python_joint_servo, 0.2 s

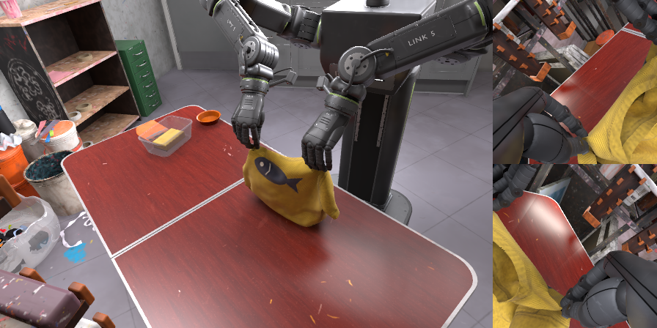R joints 126 32 -126 108 80 -48 66, 551 -89 210, 0 0 -100, 97 25 0, 0, tips 12 36 104, 18 42 105, 3 42 105, -11 38 102, -23 40 92. L joints 127 28 -126 106 81 -47 69, 551 65 209, -1 0 -100, -97 25 1, 0, tips 13 -36 105, 18 -47 105, 3 -39 106, -11 -38 102, -23 -40 92. Torso joints 572. Base. Camera 1036 291 619, -60 -52 -60, -59 80 -10
right.servo_j([2.203, 0.562, -2.193, 1.879, 1.392, -0.838, 1.158])
right.gripper.move(0.000)
right.move_thumb(0.012, 0.036, 0.104)
right.move_index(0.018, 0.042, 0.105)
right.move_middle(0.003, 0.042, 0.105)
right.move_ring(-0.011, 0.038, 0.102)
right.move_little(-0.023, 0.040, 0.092)
left.servo_j([2.209, 0.481, -2.201, 1.849, 1.415, -0.825, 1.203])
left.gripper.move(0.000)
left.move_thumb(0.013, -0.036, 0.105)
left.move_index(0.018, -0.047, 0.105)
left.move_middle(0.003, -0.039, 0.106)
left.move_ring(-0.011, -0.038, 0.102)
left.move_little(-0.023, -0.040, 0.092)
torso.move(0.572)
base.move(0.000, 0.000, 0.000)

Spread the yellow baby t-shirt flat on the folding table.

right.servo_j([2.147, 0.540, -2.201, 1.808, 1.367, -0.803, 1.136])
right.move_thumb(0.019, 0.073, 0.080)
right.move_index(0.015, 0.020, 0.093)
right.move_middle(0.004, 0.031, 0.099)
left.servo_j([2.128, 0.467, -2.176, 1.772, 1.378, -0.819, 1.176])
left.move_thumb(0.018, -0.073, 0.080)
left.move_index(0.016, -0.025, 0.094)
left.move_middle(0.005, -0.027, 0.098)
left.move_little(-0.023, -0.041, 0.092)
